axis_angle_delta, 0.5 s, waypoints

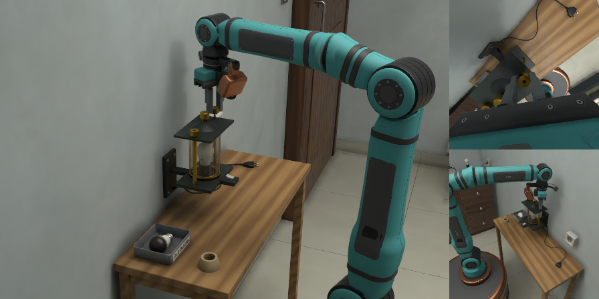R 476 -310 1048, 0 -1 -100, -74 -67 1, 24. Camera 335 1326 1662, 6 -91 -41, -100 -7 1

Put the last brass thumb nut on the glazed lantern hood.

position: 0.1 0.0 -1.5; gripper: 0.0
